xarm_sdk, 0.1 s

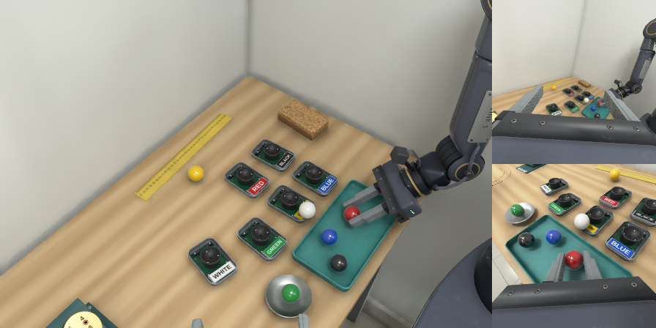R 373 -128 33, 54 56 -63, 72 -70 0, 31. L 336 272 282, 61 -79 -7, -78 -62 10, 110. Camera 218 447 812, 39 -53 -75, -79 -61 2
right.set_servo_cartesian([373.1, -127.8, 33.0, -179.9, -50.8, 45.9])
right.set_gripper_position(243)
left.set_servo_cartesian([336.0, 271.8, 282.4, 125.4, -83.0, 2.8])
left.set_gripper_position(850)

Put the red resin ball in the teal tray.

right.set_servo_cartesian([373.1, -128.0, 27.5, -179.9, -50.8, 45.8])
right.set_gripper_position(0)
left.set_servo_cartesian([335.9, 271.7, 282.5, 125.5, -83.1, 2.7])
